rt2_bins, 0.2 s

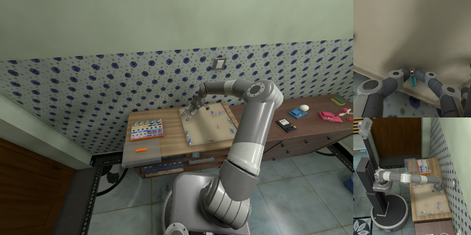R 723 56 879, 15 16 -98, -72 69 0, 7, tips 0 -16 176, 30 114 165, 0 14 178, -30 113 166. Base. Camera 16 162 1651, 62 4 -78, 7 -100 0

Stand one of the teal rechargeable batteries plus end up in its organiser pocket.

0 127 125 128 128 128 115 255 128 128 128 128 128 128 128 128 128 128 128 128 128 128 128
